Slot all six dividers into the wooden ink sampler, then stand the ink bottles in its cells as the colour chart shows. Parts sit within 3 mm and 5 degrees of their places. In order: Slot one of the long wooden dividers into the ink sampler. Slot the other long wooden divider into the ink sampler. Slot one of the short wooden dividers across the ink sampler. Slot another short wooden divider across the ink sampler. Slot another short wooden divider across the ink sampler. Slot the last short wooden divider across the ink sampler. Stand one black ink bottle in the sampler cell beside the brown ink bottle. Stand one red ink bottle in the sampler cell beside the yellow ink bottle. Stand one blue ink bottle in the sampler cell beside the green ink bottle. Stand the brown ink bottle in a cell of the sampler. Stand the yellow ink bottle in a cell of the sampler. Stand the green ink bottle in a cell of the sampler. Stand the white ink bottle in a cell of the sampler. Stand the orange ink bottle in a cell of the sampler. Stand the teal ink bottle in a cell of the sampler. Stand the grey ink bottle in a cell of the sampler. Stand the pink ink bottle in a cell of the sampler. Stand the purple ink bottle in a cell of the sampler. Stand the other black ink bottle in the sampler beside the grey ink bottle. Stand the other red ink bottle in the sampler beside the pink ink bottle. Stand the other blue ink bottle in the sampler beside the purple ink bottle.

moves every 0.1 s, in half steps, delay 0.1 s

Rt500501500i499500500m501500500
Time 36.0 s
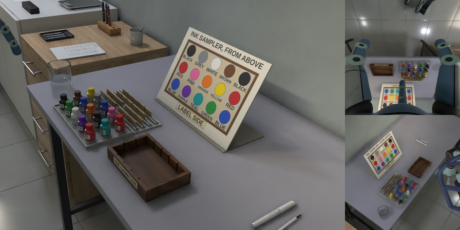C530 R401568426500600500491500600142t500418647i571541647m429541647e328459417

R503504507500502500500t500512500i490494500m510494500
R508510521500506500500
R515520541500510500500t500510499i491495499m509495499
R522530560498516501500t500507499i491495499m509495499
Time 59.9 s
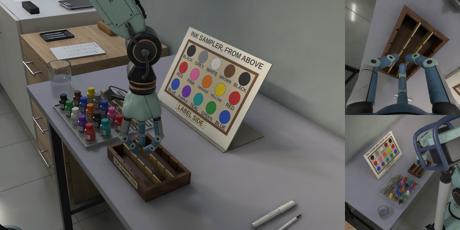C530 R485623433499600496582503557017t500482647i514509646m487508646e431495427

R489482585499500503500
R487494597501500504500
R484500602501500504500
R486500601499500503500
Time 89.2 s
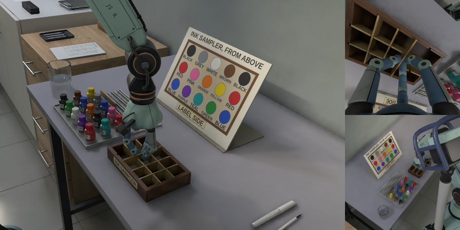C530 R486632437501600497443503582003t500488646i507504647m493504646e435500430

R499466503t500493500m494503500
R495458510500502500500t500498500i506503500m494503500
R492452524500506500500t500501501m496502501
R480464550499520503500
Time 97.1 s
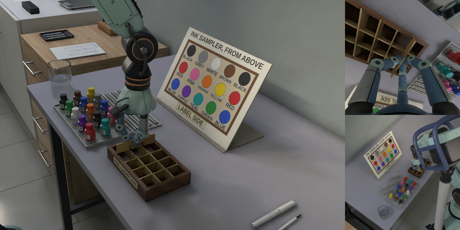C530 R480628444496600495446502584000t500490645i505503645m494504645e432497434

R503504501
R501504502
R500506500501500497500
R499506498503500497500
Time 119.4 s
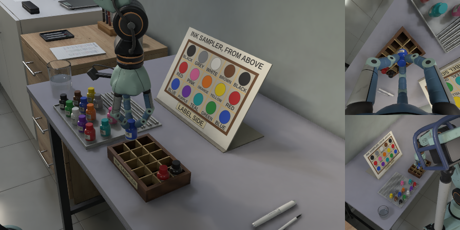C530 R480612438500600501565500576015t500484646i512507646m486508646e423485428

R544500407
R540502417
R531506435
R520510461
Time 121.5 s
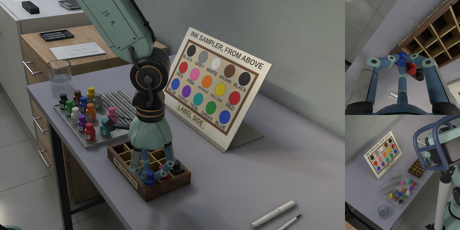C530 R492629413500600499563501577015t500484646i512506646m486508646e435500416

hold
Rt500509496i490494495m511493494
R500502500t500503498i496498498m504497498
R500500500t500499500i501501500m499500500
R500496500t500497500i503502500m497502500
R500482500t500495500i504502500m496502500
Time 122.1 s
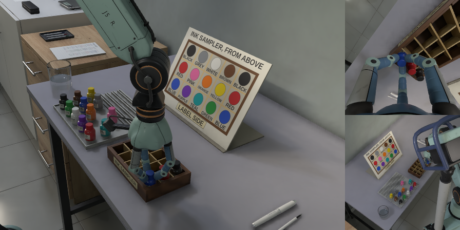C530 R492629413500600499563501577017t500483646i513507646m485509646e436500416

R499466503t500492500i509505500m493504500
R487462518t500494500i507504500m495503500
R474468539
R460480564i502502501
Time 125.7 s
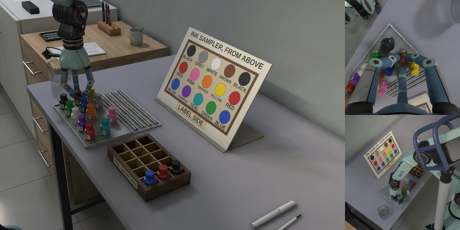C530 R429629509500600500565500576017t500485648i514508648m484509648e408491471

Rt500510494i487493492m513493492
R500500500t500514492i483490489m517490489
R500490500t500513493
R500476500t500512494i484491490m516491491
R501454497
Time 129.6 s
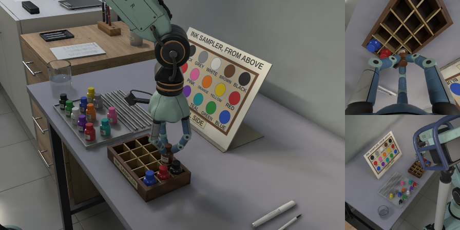C530 R501623430500600500565500576014t500487646i513508646m485508646e437503424

R500522500
R500510500
R500504500
hold
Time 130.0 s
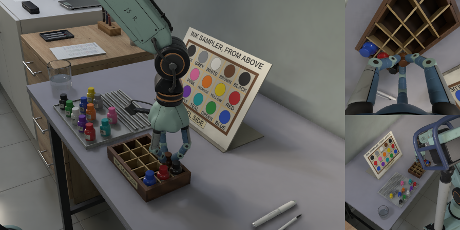C530 R501629430500600500565500576014t500487646i513508646m485508646e439506425

hold
R500502500t500509496i487495493m513493493
Rt500503499i495498498m505498498
R500500500t500499500i501500500m499500500
R500496500t500497500i503501500m497501500
R500482500t500495500i504502500m496502500
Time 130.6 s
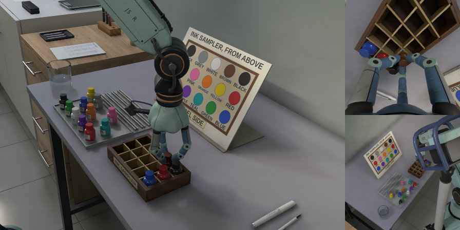C530 R501629430500600500565500576018t500485647i515508647m484509647e439506424

R497466503t500489500i508505500m492505500
R485462518t500491500i506504500m495503500
R472468540t500495500m498502500
R455480564
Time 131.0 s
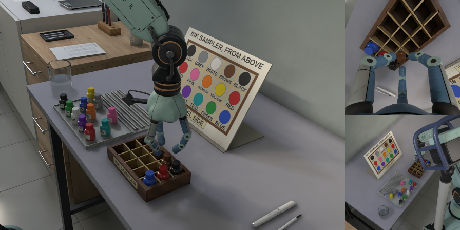C530 R499622433500600500565500576034t500475646i521512647m478513647e436501425

R441492582
R435498590
R436500592
R434500593
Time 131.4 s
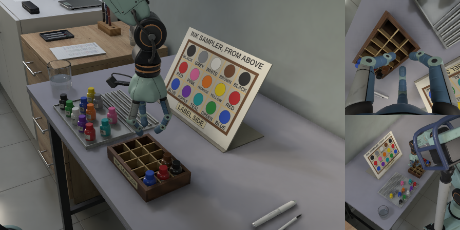C530 R486620450500600500565500576035t500475647i522513646m478513647e430494434

R435500588
R435500590
R433502591
R437500588
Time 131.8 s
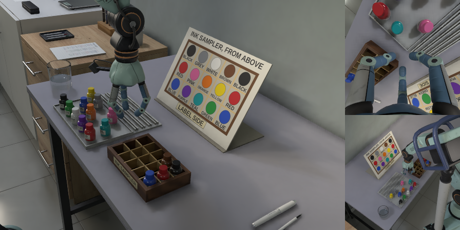C530 R471620470500600500565500576035t500475647i522513646m478513647e424490444

R435500590
R435500590
R435500590
R437500588
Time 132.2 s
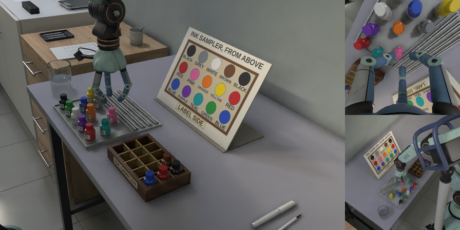C530 R457620490500600500565500576035t500475647i522513646m478513647e418489454

R437500588
R438502587
R442506579
R459510556
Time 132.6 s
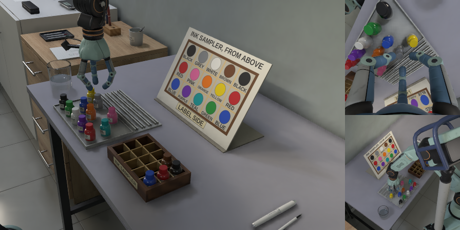C530 R443621509500600500565500576035t500475647i522513646m478513647e411490465

R476512532
R490508514
hold
R500500500
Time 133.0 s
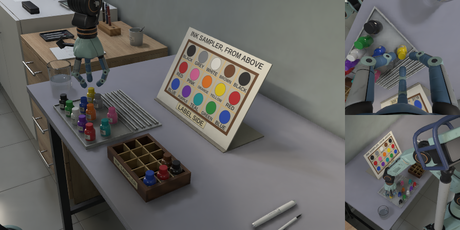C530 R438623516500600500565500576035t500475647i522513646m478513647e409492470

hold
hold
R499512498t500505500i496498500m504497500
R499524498
R499528498500498500500t500505500i496498500m504497500
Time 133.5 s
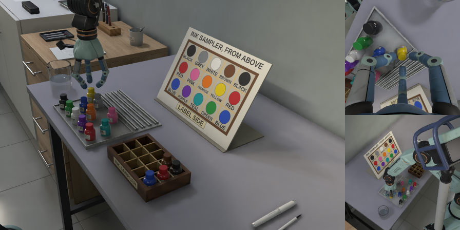C530 R438624515500600500565500576031t500477647i520512647m480512647e409493471

R500526500t500505500i496497500m504498500
R500518500t500505500i496497500m504498500
R500508500t500505500i496497500m504498500
R500504500t500505500i495498500m504497500
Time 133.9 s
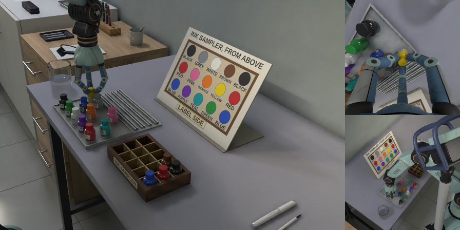C530 R438629515500600500565500576019t500483647i516509647m484509647e411496473

Rt500501500i499500500m501499500
Rt500505497i493496496m507496496
R500500500t500510494i487493492m513493492
R500490500t500513493i484491490m517490490
R500476500
R499454498
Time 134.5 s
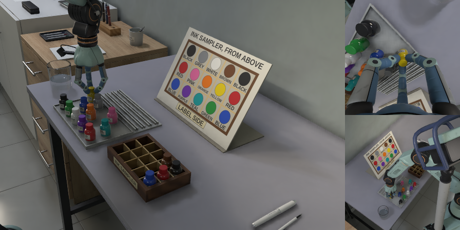C530 R438628515500600500565500576015t500486646i514508646m486508646e411496472

R504436492m516491491
R516434475
R529444453
R543468431
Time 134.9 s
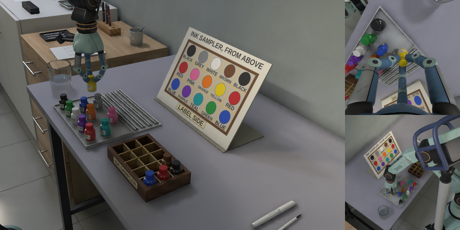C530 R440616513500600500565500576015t500486646i514507646m486508646e408488466

R552490417
R557500406
R558500408
R558500404
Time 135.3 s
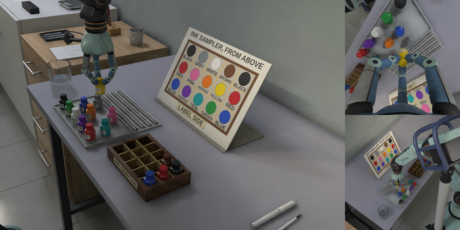C530 R450612496500600501565500576015t500486646i514507646m486508646e411483456

R557498406
R559498406
R558500408
R558500408
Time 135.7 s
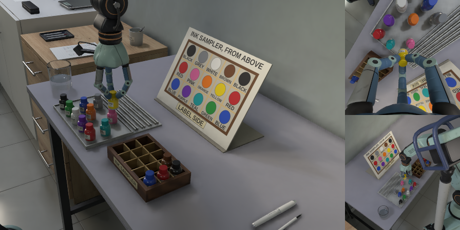C530 R463612475500600501565500576015t500486646i514507646m486508646e416483445

R557500406
R557500406
R555500407
R557500406
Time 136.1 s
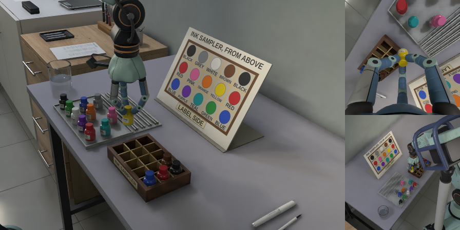C530 R476612454500600501565500576015t500486646i514507646m486508646e421485436

R556500409
R553500412
R550502422
R536506442i485492492m517492491
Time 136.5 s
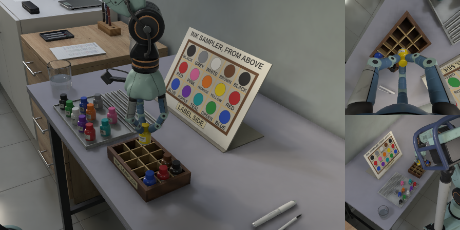C530 R488612434500600501565500576015t500486646i514507646m486508646e427489426

R521510464
R509508484
R502504495
R502502499
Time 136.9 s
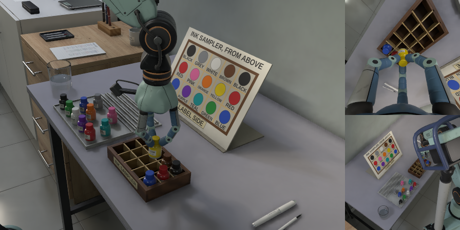C530 R494614425500600501565500576015t500486646i514508646m486508646e430493422

hold
hold
hold
hold
R498516501499502498500
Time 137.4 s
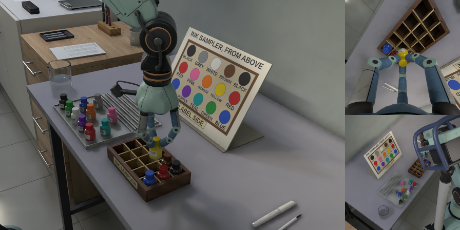C530 R494614425500600500565500576015t500486646i514508646m486508646e431493422

R497534499
R499546498
R499548498
R500544500
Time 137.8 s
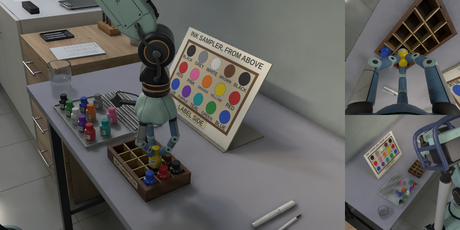C530 R494622425501600500565500576015t500486646i514508646m486508646e433496422

R500532500
R500520500
R500510500
R500504500
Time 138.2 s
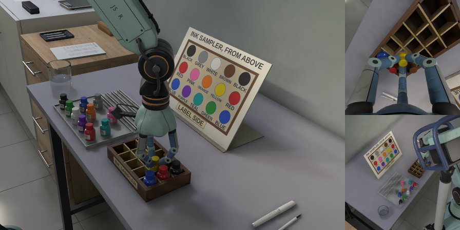C530 R494628425501600500565500576015t500486646i514508646m486508646e436501422

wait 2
R500502500t500508496i488494494m513493493
Rt500503499i496498498m504498498
R500500500t500499500i501501500m499501500
R500494500t500497500i503502500m497502500
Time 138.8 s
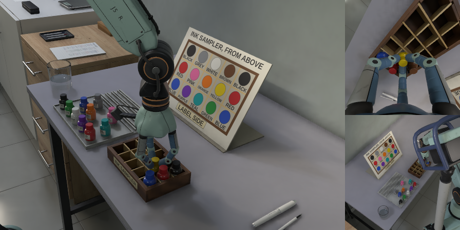C530 R494629425501600500565500576016t500485646i515508646m485509646e436501422

R500480500t500495500i504502500m496502500
R497466503t500490500i507504500m493504500
R484462514t500492500i505503500m495503500
R471470530
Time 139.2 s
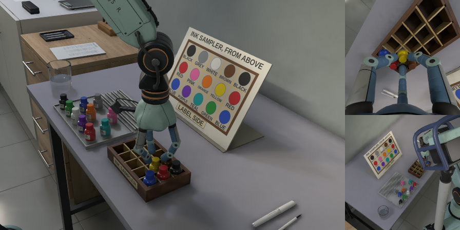C530 R493624425501600500565499576030t500477646i520511646m480512646e434498422

R452482550i501501500
R437492566
R430498571
R430500571
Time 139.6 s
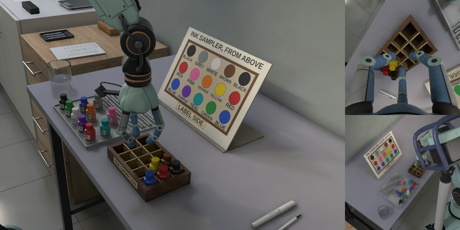C530 R482620437501600500565499576034t500475646i522512646m478513646e428491427

R428500571
R427500574
R427500574
R430500571
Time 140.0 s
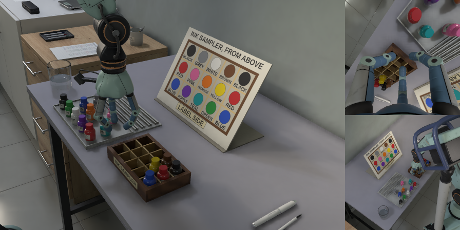C530 R466620453501600499565500576034t500475646i522512646m478513646e422485436

R429500573
R428500571
R428500571
R429500573
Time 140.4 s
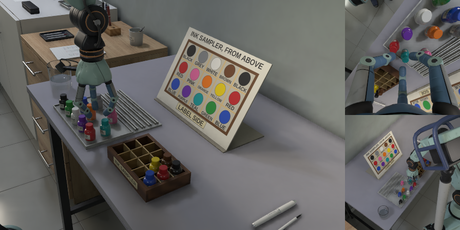C530 R450620468501600499565500576034t500475646i522512646m478513646e415482444

R429500573
R428500571
R431502568501498504500
R441506560
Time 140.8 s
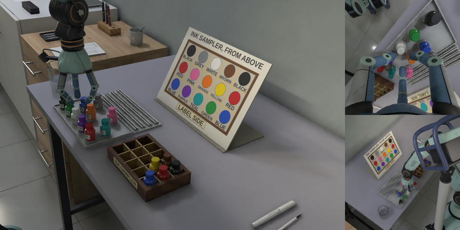C530 R435620484501600499565500576034t500475646i522512646m478513646e409481453

R458510543
R475512524
R489508510
hold
